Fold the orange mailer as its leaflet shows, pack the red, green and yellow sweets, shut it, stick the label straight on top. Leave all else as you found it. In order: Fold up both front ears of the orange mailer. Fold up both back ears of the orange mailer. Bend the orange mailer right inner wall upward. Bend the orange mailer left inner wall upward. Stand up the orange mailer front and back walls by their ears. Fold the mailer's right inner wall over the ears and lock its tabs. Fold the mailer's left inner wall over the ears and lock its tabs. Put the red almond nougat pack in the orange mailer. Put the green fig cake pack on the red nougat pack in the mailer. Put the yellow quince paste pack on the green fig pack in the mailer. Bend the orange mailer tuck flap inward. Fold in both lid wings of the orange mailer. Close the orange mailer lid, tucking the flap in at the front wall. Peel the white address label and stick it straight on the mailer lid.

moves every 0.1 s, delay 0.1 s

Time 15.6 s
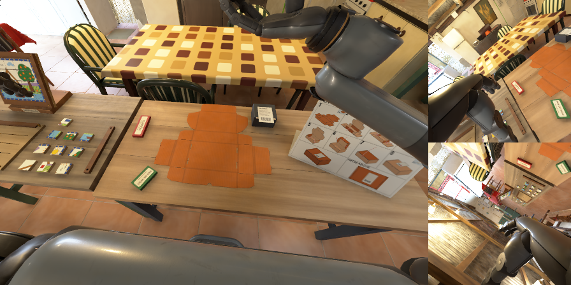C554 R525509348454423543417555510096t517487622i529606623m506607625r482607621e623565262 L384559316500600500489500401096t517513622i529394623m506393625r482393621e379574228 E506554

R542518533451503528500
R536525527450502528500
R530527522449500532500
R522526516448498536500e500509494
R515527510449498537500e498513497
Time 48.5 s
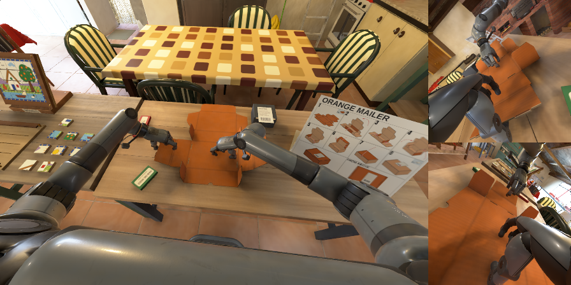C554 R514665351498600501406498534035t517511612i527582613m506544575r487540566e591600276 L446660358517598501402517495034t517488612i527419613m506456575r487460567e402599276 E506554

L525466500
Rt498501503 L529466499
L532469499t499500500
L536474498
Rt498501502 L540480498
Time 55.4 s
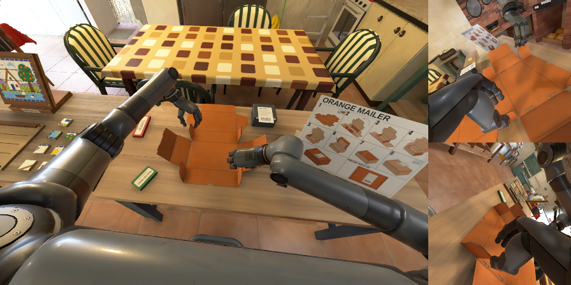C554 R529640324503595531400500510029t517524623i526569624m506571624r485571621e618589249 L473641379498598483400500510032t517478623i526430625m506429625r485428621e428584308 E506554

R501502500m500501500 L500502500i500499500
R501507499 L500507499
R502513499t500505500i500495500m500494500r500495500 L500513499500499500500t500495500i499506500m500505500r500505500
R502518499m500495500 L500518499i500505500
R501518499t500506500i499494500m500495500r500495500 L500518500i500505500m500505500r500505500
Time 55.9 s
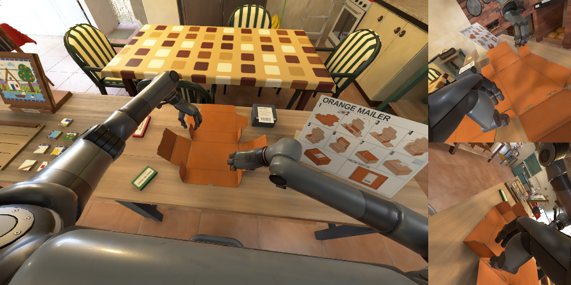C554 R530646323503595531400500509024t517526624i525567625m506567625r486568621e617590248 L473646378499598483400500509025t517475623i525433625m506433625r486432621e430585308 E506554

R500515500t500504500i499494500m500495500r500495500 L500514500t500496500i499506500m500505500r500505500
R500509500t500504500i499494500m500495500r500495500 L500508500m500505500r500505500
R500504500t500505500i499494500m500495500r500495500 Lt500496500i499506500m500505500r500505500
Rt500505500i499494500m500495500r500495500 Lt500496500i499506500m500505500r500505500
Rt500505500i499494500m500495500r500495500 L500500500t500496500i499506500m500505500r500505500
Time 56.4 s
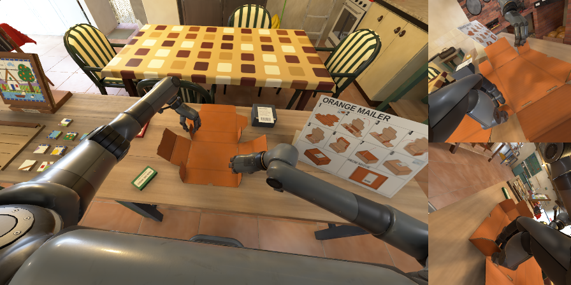C554 R530650323503595531400500510010t517533624i525558625m506560625r486561621e616592247 L473650378499598483400500509013t517469624i525441625m506440625r486439621e432585308 E506554

Rt500505500i499493500m500495500r500495500 Lt500496500i499506500m500505500r500505500
Rt500505500m500494500r500494500 Lt500496500i499506500m500506500r500505500
Rt500505500i500496499m500494500r500494500 Lt500495500m500506500r500505500
Rt500507498i500494498m500499499r501492500 Lt500495500i500503499r500505500
Rt502518493i499488495m500497497 Lt500495499i500506498m500502499r500505500
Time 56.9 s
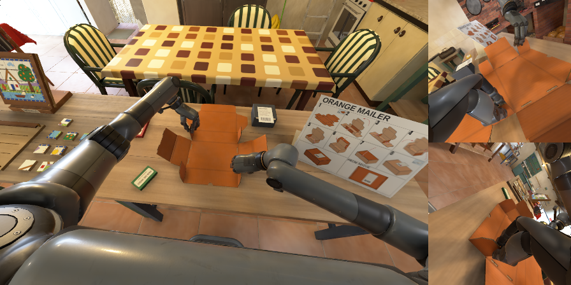C554 R530650323503595531400500510000t517537624i524553625m506554625r487552621e616592247 L473650378499598483400500509001t517465624i524448625m506447625r487447621e432585308 E506554

Rt504528487i499482492m500494496 Lt502484494i499512496m500504497r501506500
R500500500499500500500t504529485i498480490m500492495 L500500499501500500500t503473488i499517493m500507496r500505498
R500499500498500500500t504529486i498478491m500491496 L500500499502500500500t504470485i498519491m500508495r500506497
R500499502495499500500 L500500498505500500500t504470486i498519491m500509496r501507497
R500499504491499501500i498478490 L500499495509500499500r500506497
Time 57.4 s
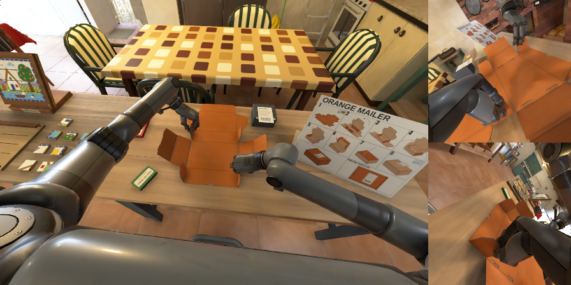C554 R530650324502596527400500509000t516539623i524552625m506553624r487548621e616591249 L473650378498599486400500509000t517463623i524450625m506449624r487449622e429587306 E506554

R500499506486500501500m500492496 L500499493513499499500m500508496
R500499507483500501500 L499499492517499498500
R500499509482500501500 L500499490519500498500
R500500510481500501500 L500500489519500498500
R500501511481500502500 L500500489518500498500e474510470
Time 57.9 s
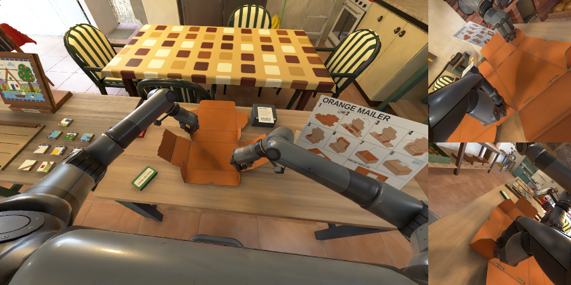C554 R530650327500600497400500509000t516539623i524552625m506553624r487548621e612589263 L473650375501599517400500508000t517463623i524450625m506449624r487450621e413596292 E506554

R501501512482500502500 L500501488517500498500
R501503513482500501500 L500502487517500498500
R501504514482500501500 L499503487518500498500
R501506514483501501500 L499505487517501498500
R502508514484501501500 L499507487516501499500
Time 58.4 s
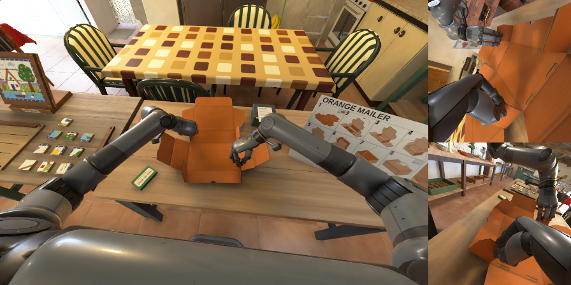C554 R530650333496594466400500509000t516540623i524552625m506554624r487548621e602590276 L472650369504588547400500509000t516463623i524450625m506450624r487450621e403600275 E506554

R502510514486500501500 L500509487514500499500
R502512513489500500500 L500511488510500499500
R502513511493500500500 L499512489506500499500
R502515510 L498514489502500500500
R502516510501500499500 L498517489t506470486r500503498
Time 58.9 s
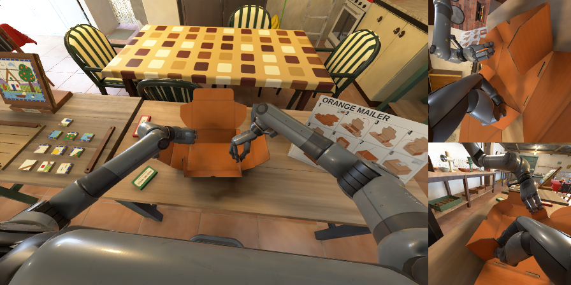C554 R530652339494587450400499509000t516540623i524552625m506555625r487548621e591590286 L472651364506578563400500509000t515463623i524450625m506450624r487451621e400603264 E506554

R502518509504500498500 L499519489
R502519507508501498500t506528487m500490495 L498521490
R503520506512501498500 L498523491
R503521504515500498500e514504487 L498525493
R502521502517500498500t506527487m500488493 L498525495
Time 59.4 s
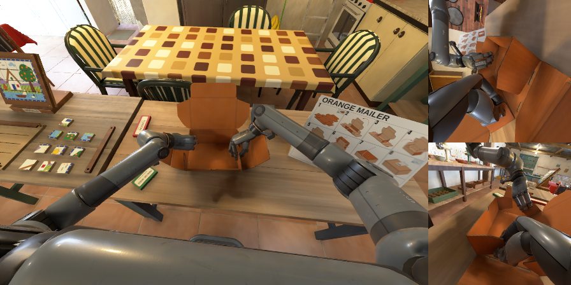C554 R530657344496594465400499509000t516541623i524552625m506556626r487548621e592591285 L472656360506577564400500509000t515462623i524448625m506449624r487450620e399604260 E506554

R502519501516500498500 L497522498
R502515500512500498500 L497520501
R502512499507500499500 L498516503
hold
hold
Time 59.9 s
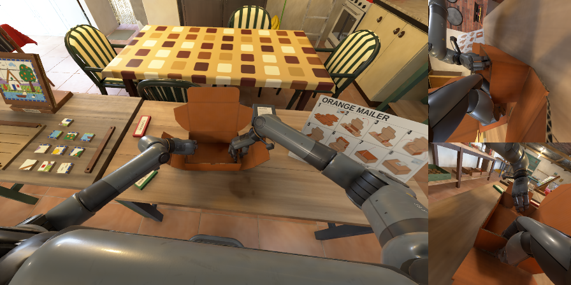C554 R530660345497598482400499510000t515541623i524552625m506556626r487548621e597592280 L472659358506577563400500509000t515461623i524448626m506449624r487450620e400605258 E506554

hold
L498512504498499500500
Rt509527487 L497513503499498500500
L497514501501498501500
L496515500503497501500
L496516499503496500500
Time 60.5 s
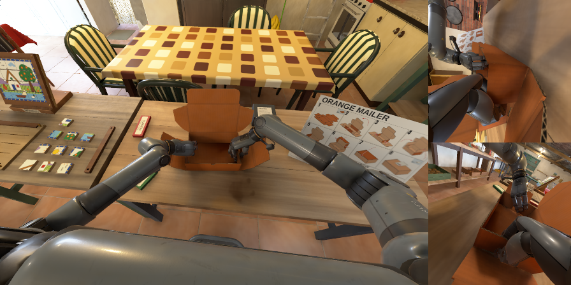C554 R530660345497598482400499510000t516541623i524552625m506556626r487548621e597592280 L472661357504574567400500507000t515461623i524448625m506449624r487450620e401607254 E506554

R501508499 L496515499503496500500
L496513499502497500500
Rm500487492 L496512499500498500500
hold
R501508499
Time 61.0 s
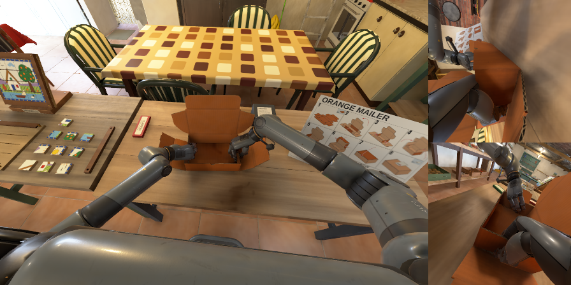C554 R530660345497598482400499509000t516540623i524552625m506556625r487548621e596592280 L471662355502569572400500502000t515462623i524448625m506448624r487449621e403609249 E506554

hold
hold
hold
R500501502500500500500
hold
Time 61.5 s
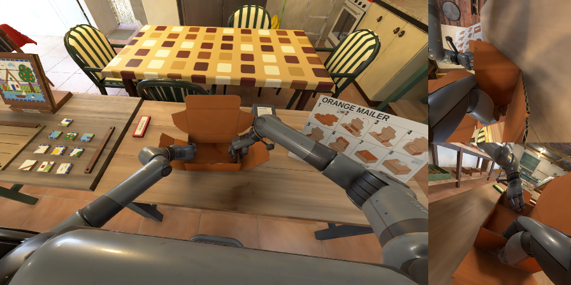C554 R530660345497598482400499509000t516540623i524552625m506556625r487548621e596592280 L471662356502569572400500502000t515462623i524448625m506448624r487449621e403609249 E506554

Rt509527487
hold
hold
R499501501500500500500
hold
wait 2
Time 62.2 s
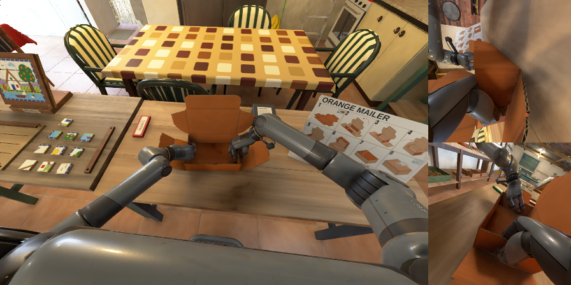C554 R530660345497598481400498509000t516540623i524552625m506556625r487548621e596592280 L471662355502569572400500502000t515462623i524448625m506448624r487449621e402609249 E506554

Rt508522491i499483493m500489495 L497512500499499500500
Rt503509497i499493498m500496498 L497512500500499500500
Rt500499500i500501500m500501500 L497512499501499500500
R500502501i500502500r500502500 L496512499503500500500t506472487i498521490r500504498
R501503500501500499500t500499500i500505501m500503500r500503500 L496513499503500501500
R501502499502500498500m500503500r500503500 L496514499502500501500
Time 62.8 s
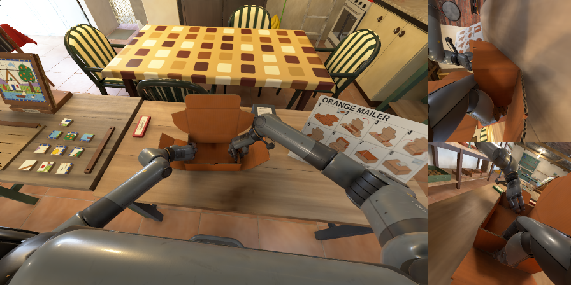C554 R530660345497598481400499509001t516537624i524552625m506556625r487549621e596592279 L471662355502567575400500502000t515462623i524448625m506448624r487448621e403609247 E506554

R501490499t501496499i501507500m500505500r499506500
R502475500501501499500t501489500i501512498m500509500r499512500
R506461501503504500500t501489500i501515498r499510500 L497514499502500500500
R512457501505508500500t500500501i500504499m500499499r499506500
R522463500506511500500t500499500i500504500m500501499r499507500
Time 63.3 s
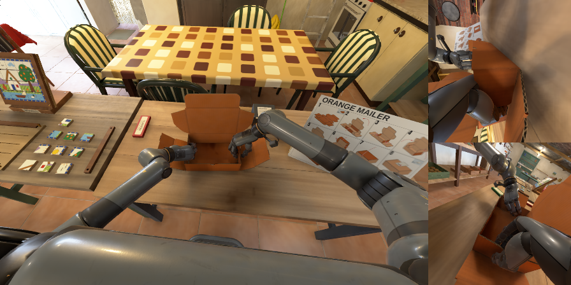C554 R532647344498599486401500514022t517527623i525565624m506566625r486561621e605587275 L471662355501567574400500502000t515462623i524448625m506448624r487448621e403609247 E506554

R532472499505514501500t500494500i501506501m500506500r499509500
R542482499504515502500t500487499i501513500m500514500r499514500
R549490499503516502500t500487500i501513500m500513500
R551493499503517503500r499510500e525481464
R550495499503517503500
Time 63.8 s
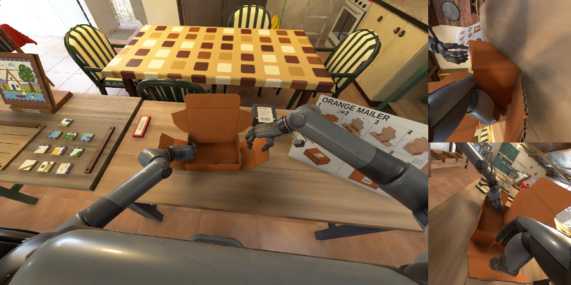C554 R553635343493600497409495540044t517517623i526577624m506577625r485575621e621579257 L471662356501567574400500502000t515462623i524448625m506448624r487448621e403609247 E506554

R543503499502516504500r500503500
R533514499500515506500
R516526499499512508500
R500533499500508509500
R485527501502503509500
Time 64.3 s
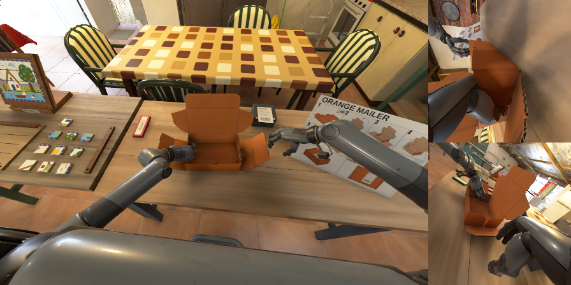C554 R570642342481598502424484562049t517514624i526579624m506579624r484580621e623579245 L471662356501567574400500502000t515462623i524448625m506448624r487448621e403609247 E506554

R474515503504497507500
R468502504506492506500
R467492505507488505500
R469488507508486505500i500502501
R472488509508485506500
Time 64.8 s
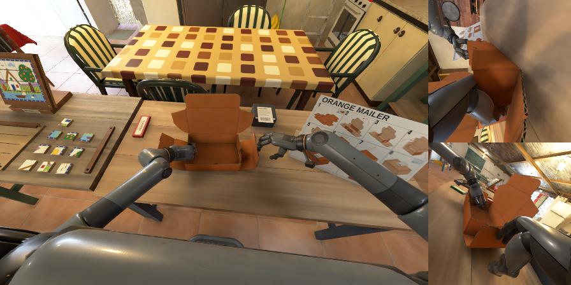C554 R556644343468594509420468551049t517514624i526579624m506579624r484580621e618588248 L471662356501567574400500502000t515462623i524448625m506448624r487448621e403609247 E506554

R474491509507484507500
R475495509506484507500
R476499508506484507500
R476503507505485507500
R475507506505485506500
